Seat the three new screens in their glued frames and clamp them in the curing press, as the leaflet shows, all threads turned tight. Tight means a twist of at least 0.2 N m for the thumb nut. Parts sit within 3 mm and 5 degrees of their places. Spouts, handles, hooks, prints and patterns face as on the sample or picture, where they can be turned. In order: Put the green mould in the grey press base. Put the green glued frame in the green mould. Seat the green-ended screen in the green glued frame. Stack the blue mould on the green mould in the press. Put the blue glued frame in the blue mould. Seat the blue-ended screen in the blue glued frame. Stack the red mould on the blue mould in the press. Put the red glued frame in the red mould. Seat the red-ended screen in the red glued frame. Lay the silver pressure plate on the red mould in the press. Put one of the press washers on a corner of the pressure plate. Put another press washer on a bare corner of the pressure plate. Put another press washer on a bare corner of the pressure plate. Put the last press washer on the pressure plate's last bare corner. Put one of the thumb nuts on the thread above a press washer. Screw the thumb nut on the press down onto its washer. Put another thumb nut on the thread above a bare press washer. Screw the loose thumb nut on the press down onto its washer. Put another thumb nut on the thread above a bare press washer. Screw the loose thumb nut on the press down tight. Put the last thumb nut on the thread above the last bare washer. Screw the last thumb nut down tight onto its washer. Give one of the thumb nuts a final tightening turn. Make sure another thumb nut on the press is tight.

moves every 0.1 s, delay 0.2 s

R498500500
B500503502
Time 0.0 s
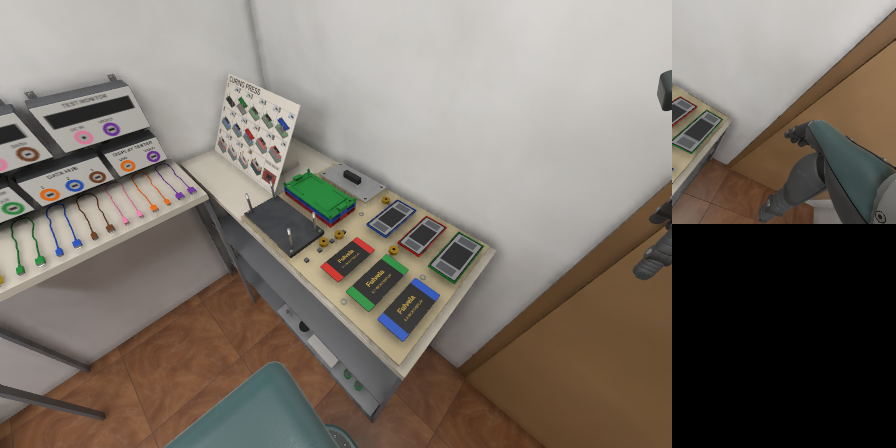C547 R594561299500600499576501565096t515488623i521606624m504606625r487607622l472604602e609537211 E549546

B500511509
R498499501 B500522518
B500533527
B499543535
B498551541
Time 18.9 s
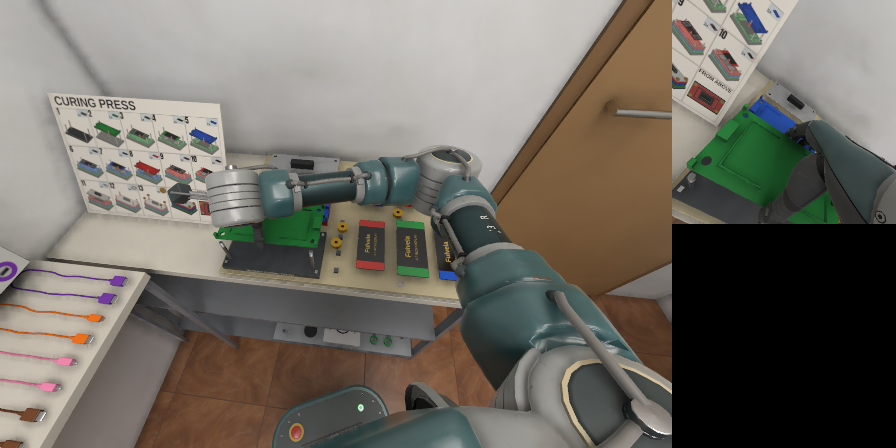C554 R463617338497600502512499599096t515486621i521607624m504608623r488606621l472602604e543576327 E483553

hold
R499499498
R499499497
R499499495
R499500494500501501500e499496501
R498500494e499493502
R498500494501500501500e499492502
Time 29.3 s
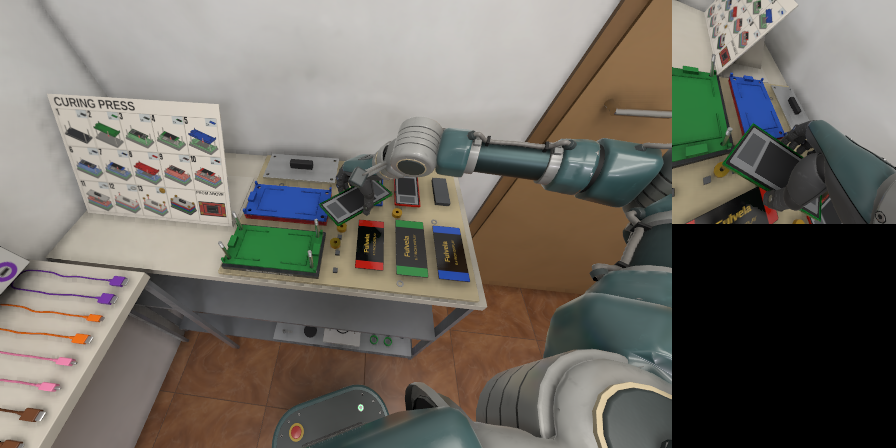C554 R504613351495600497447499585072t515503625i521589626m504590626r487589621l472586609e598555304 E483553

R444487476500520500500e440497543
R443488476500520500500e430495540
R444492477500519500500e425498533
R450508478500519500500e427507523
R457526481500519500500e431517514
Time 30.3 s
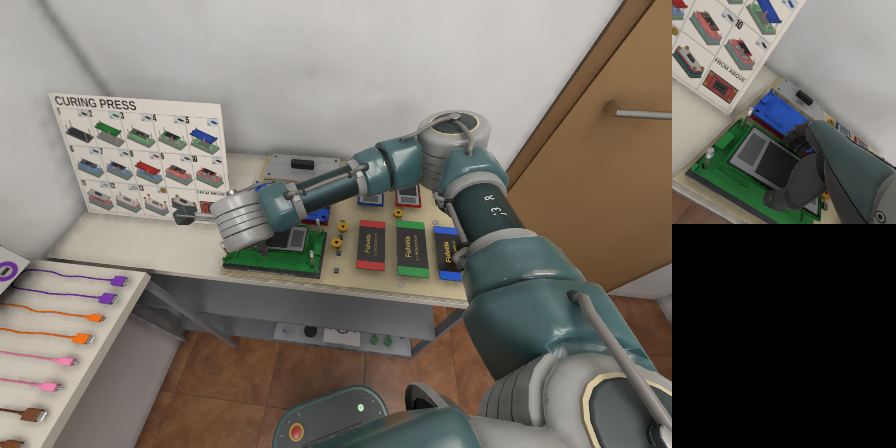C554 R462625333495600501510499600072t515503625i521589626m504590626r487589621l472586609e542564329 E483553

R499503499500500500500
hold
hold
hold
R500501499500500499500
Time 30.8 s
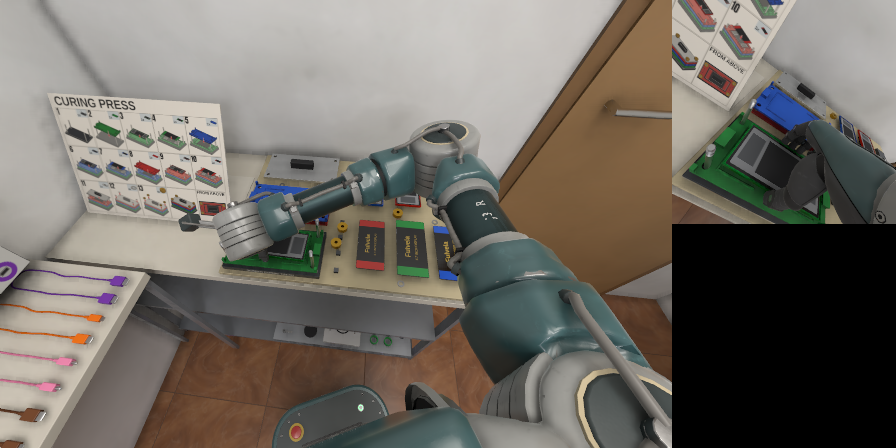C554 R462629333494600501512499599072t515503625i521589626m504590626r487589621l472586609e540567329 E483553

R500503499501499498500
R499504499501499498500
R499505499
R499505499500499499500
R500504499t500509500i499496500m500497499r501498500
R500501499t500503500i500499500m500499500r500499500
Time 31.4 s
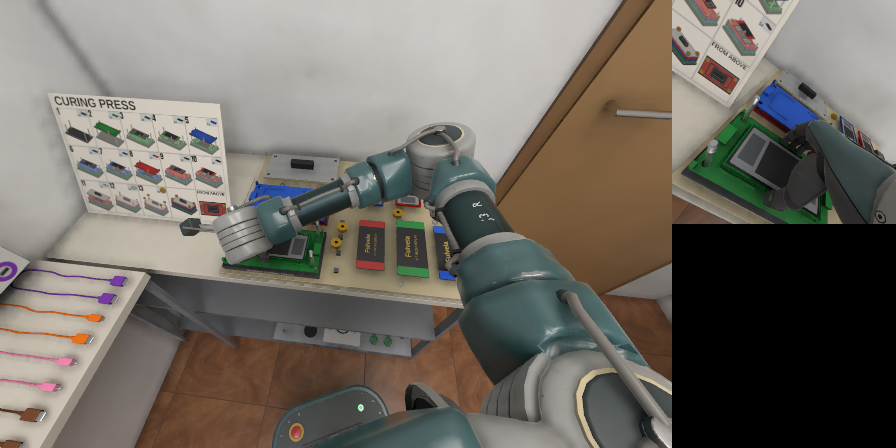C554 R462632333496600502511498599072t515503625i521589626m504590626r487589621l472586609e539568329 E483553

R500499499t500499500i500501500m500501500r500501500
R499498499t500499500i500501500m500502500r500502500l500502500
Rt500498500i500502500m500502500r500503500
Rt500498500i500503500m500503500r500503500l500503500
Rt500497500i500505500m500505500r500506500l500506499
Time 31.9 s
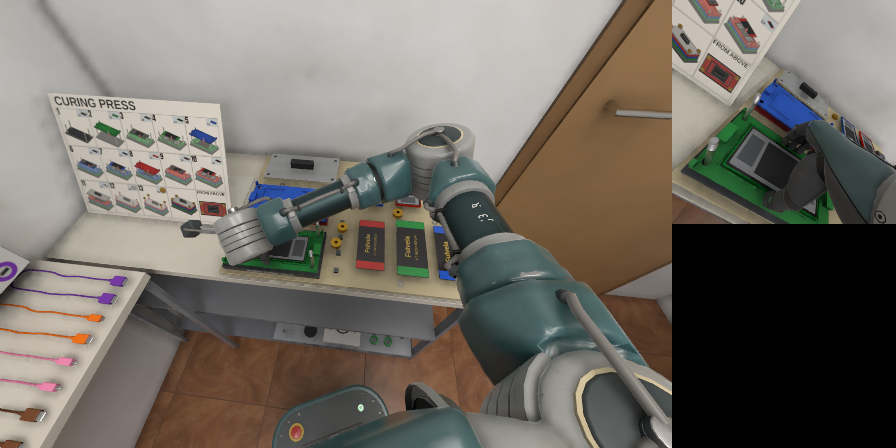C554 R462632333497600502511498599075t515501624i521591625m504591625r488591621l472587609e539568329 E483553

Rl500508497
Rt500498500l500507497
hold
Rl501500500
R500500499
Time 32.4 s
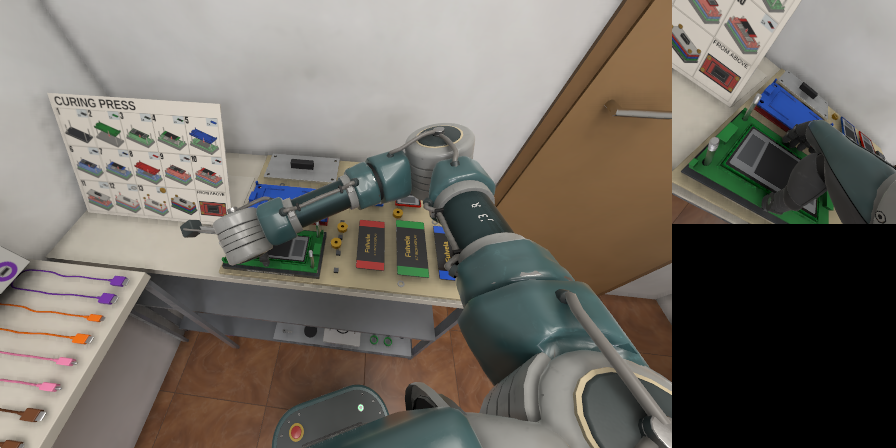C554 R462632333497600502511498599084t515497624i521596625m504596625r487597621l473596606e539568329 E483553

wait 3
R500493499t500503500i500499500m500499500r500499500l500501500
R501484499500499500500t500508501i500496501m500498500
R507470499500491500500t500502500i500499500m500499500
R516461498500482500500t500498500i500501500e534471500
R533463499500477500500e558469494
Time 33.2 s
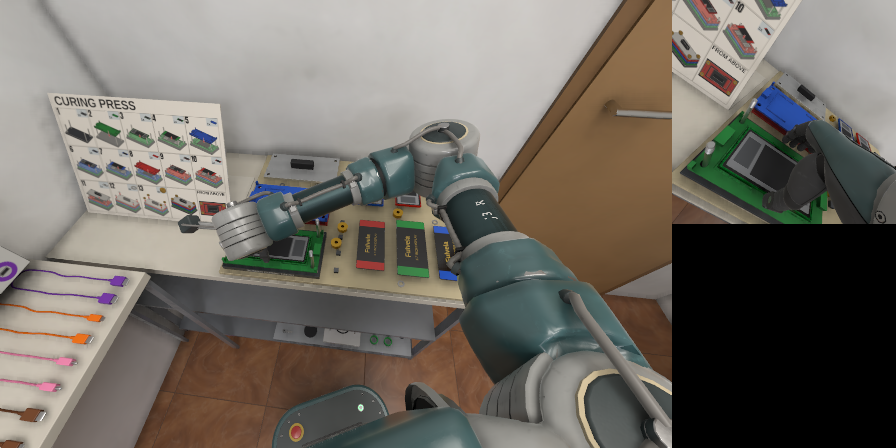C554 R463626333497600502505498600077t515502625i521593626m504595625r488596621l473597606e543565329 E483553

R547472499500475500500
R556484499500474500500
R559493498500473500500
R560498498500473500500e587494444
R560499499499474500500
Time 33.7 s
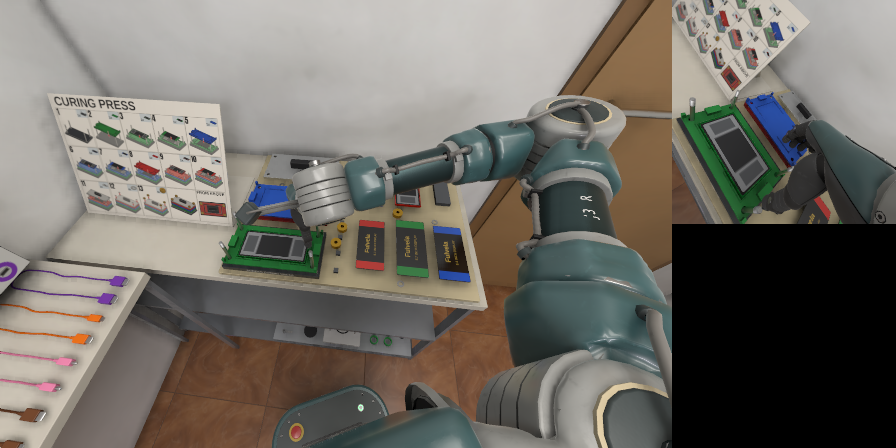C554 R488613333496600500459498591082t515498625i521595626m504595625r488596621l473597606e583554317 E483553

R556499499499476500500
R552499499500477500500
R550498500500478500500
R550498500500478499500
R550501500500477500500
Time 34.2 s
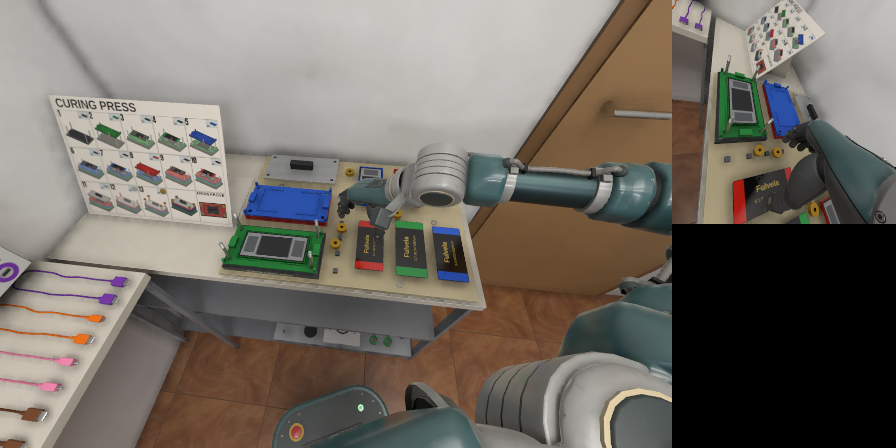C554 R518613333496600497424499565082t515498625i521595626m504595625r488596621l473597606e612554284 E483553

R549509499499476500500
R547518499499476500500e506505479
R534530499500476500500e502505495
R520538498500478500500
R508533498500485499500
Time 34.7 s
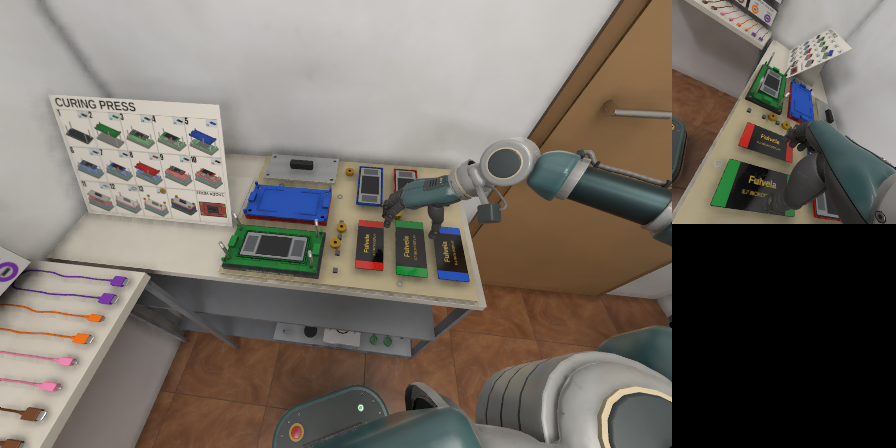C554 R543620333497600495404498527082t515498625i521595626m504595625r488596621l473597606e618555270 E483553

R502521499500493499500
R500509499
hold
hold
hold
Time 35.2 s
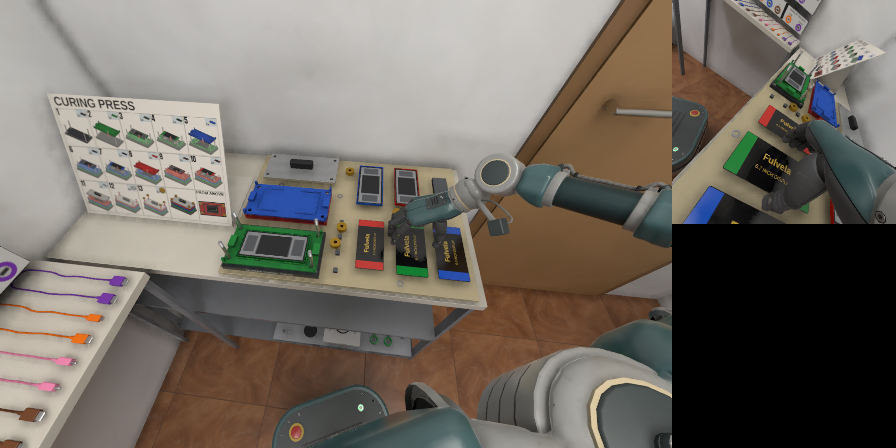C554 R546630333498600494401499514082t515498625i521595626m504595625r488596621l473597606e617556274 E483553

hold
R498502499500499500500
R497506499
R498511499
R499514499
R499511499
R499508499t500502500i500499500m500497500r500497500l500498501
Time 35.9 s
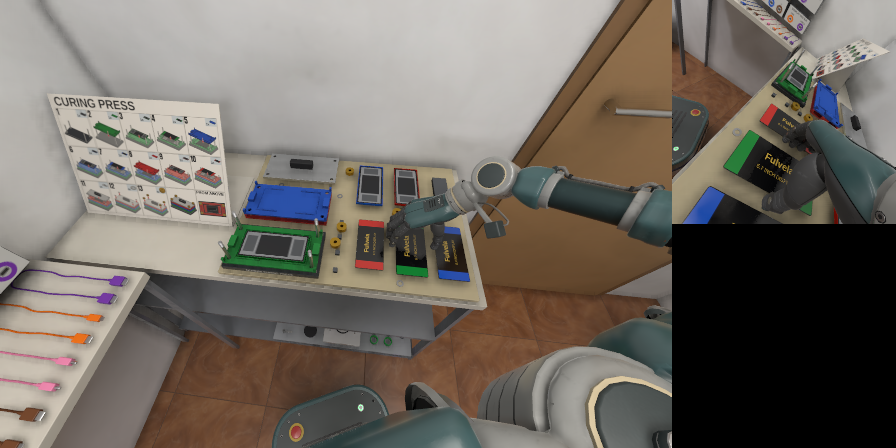C554 R545634333498600494401499513082t515498625i521595626m504595625r488596621l473597606e616556276 E483553

R499504499t500507500i500493500m500492500r500491500l500493503
R499502499t500511500i500490500m500488500r500487500l500489503
Rt500510500i500490500m500488500r500487500l500489502
Rt500498500i500496500m500501500r500500501l500488500
Rt499503500i500502500m500501500r501500500l500501500
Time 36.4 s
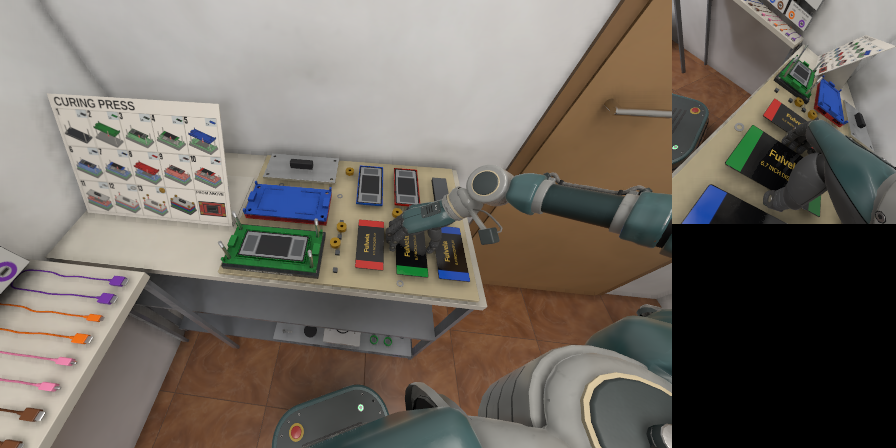C554 R545637333498600494401499513070t515504625i521589626m504588625r488588621l473590609e615556277 E483553

hold
Rt499506500m500499500r500500499l500504500
Ri500499500
R499498499i500499500
R499492499
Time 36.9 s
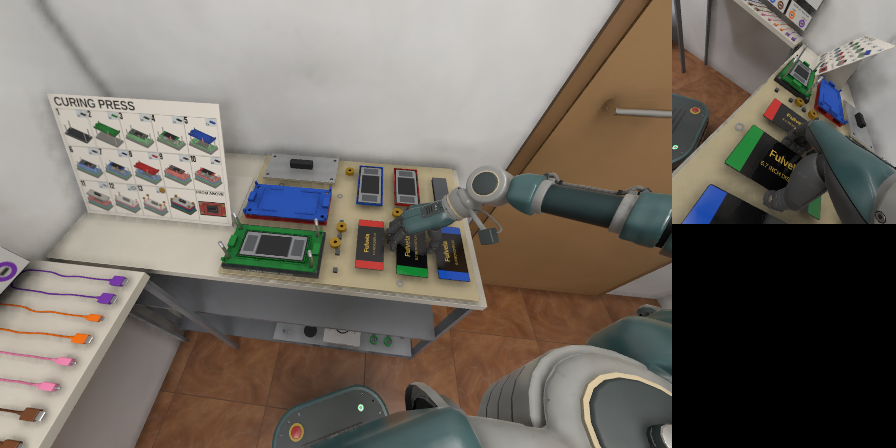C554 R545637333498600494401499513070t515503624i521589626m504588626r488587621l473586610e615556277 E483553

R497483499500501500500t500503500
R488471498500509500500
R477463499500518500500
R464469498501522500500
R454479498500522500500
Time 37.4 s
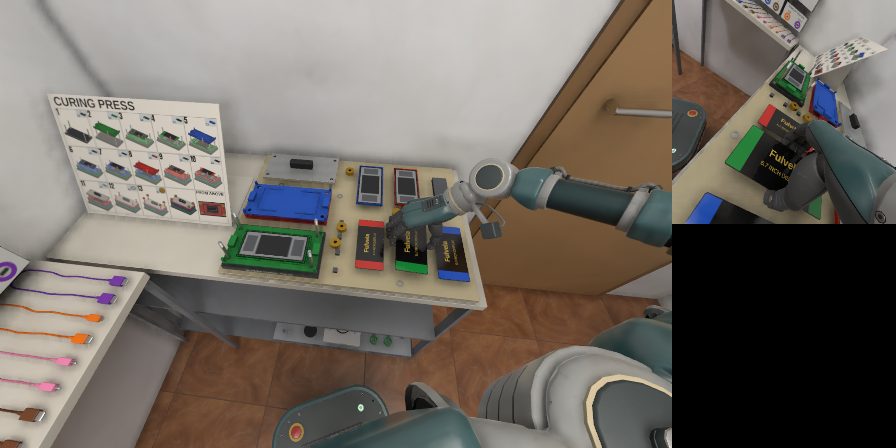C554 R542628333498600494402499522070t515503624i521589626m504588626r488587621l473585610e617555274 E483553

R450485499500522500500e491497525
R451487499500522500500
R451488498500521500500
R449488498500522500500
R446486499501524501500e463496552
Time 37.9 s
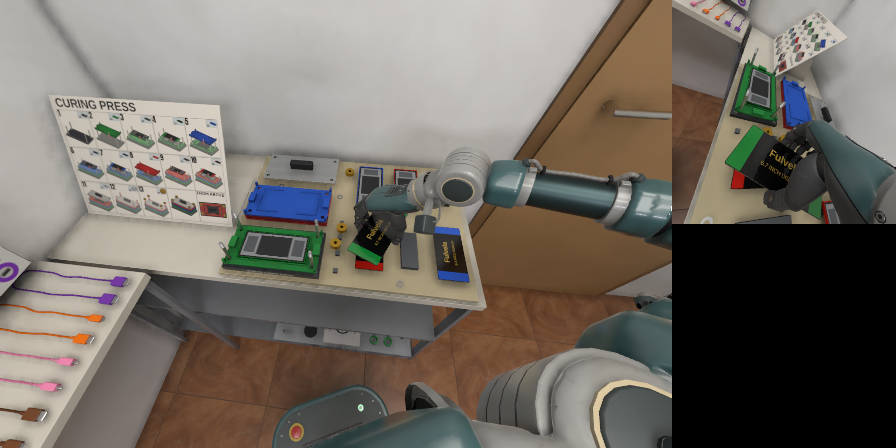C554 R517619333496600495419500558070t515503624i521589626m504588626r488587621l473585610e610555288 E483553

R442485499501526501500e449492558
R440484499500527501500e434494559
R438485498500527501500e423496555
R438488498500527500500e415496546
R442502498500527500500
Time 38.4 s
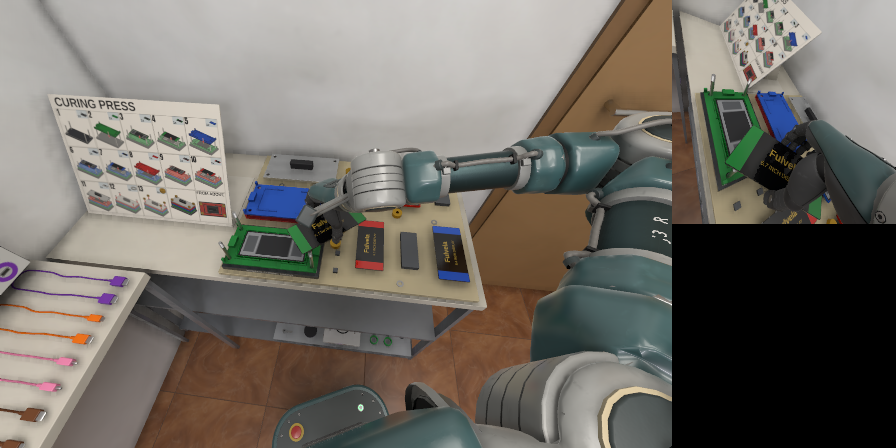C554 R490612333495600498449499586070t515503624i521589626m504588626r488587621l473585610e588553313 E483553

R448519498501527500500
R465535498501525500500e437523511
R484545498500523500500e460528503
R496539498500516501500e478525499
R499526499501508501500
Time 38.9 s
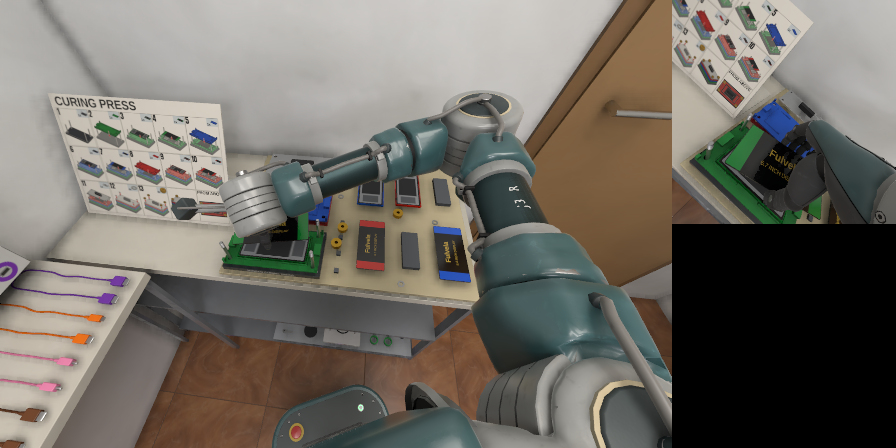C554 R463617333495600501496499600070t515503624i521589626m504588626r488587621l473585610e546558329 E483553

R499512499501503500500
R499504498
hold
hold
hold
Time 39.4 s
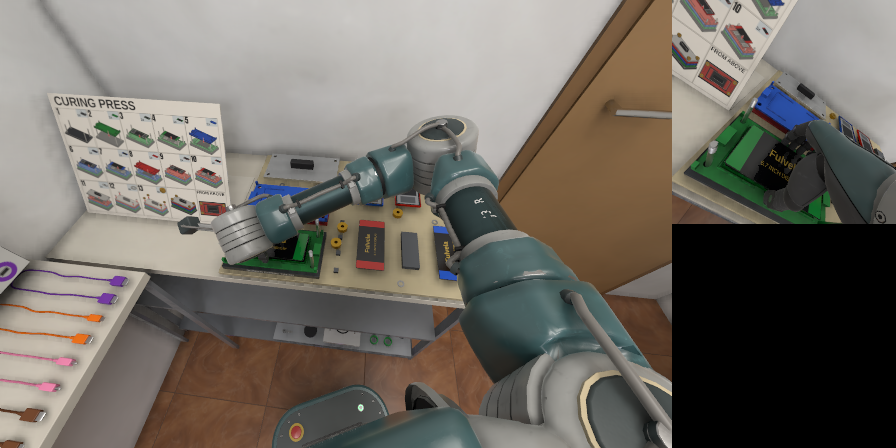C554 R462630333495600503512498599070t515503624i521589626m504588626r488587621l473585610e539566329 E483553

R500500501499499500500
R501502501499498501500
R501503501500498501500
R500504500500498501500
R499504500
R500503499
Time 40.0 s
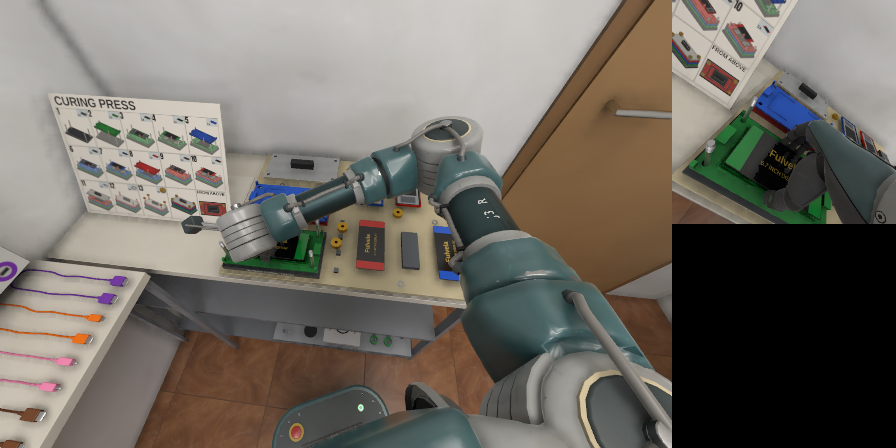C554 R462631333493600502510499600070t515503624i521589626m504588626r488587621l473585610e541566329 E483553

R500501499t500501500m500499500
Rt500499500i500501500m500501500r500501500
Rt500499500i500502500m500502500r500502500l500502500
Rt500498500i500503500m500502500r500503500l500503500
Rt500497500i500503500m500503500r500503500l500503500
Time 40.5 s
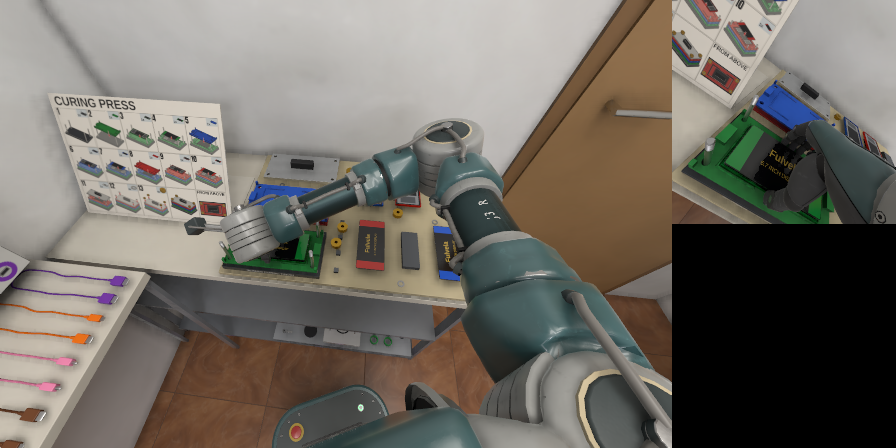C554 R462632334493600501509499600071t515503624i521589626m504588626r488588621l473585610e541567329 E483553

R499499499t500496500i500503500m500504500r500503500
Rt500498500m500504500r500505500l500507498
hold
R500498499t500498500i500503500m500503500r500505500l500507497
R500493500t500493500i500509500m500508500r500507500l500507497
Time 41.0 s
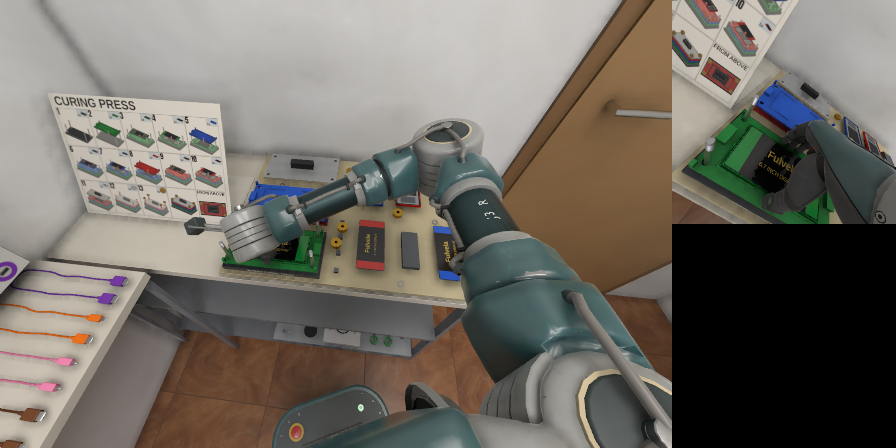C554 R462632334493600501509499600080t515499624i521593626m504593626r487593621l472590609e541567329 E483553

R501488505t500488498i500513498m500513499r500512500l500511495
R502489521500501499500t500485495i500515494m501516496r500515496l499517490
R504492539t500487494i500511494m501513495r500513496l499513492e510490500
R506494551500501498500t500492496i500507496e510490500
R508495556500502498500t500497498i500505496l500503498e509492500
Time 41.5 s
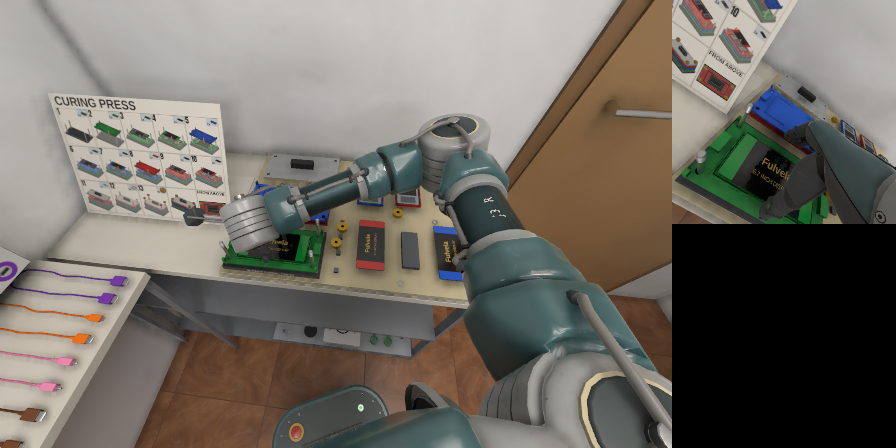C554 R463628338493600501510499600096t515487622i521607624m504607624r487607621l473603603e543564329 E483553

R507496553i500504497e505495500
R506497545501501499500e502497500
R503504528501501499500e499502500
R501510511e498505500
R500508501
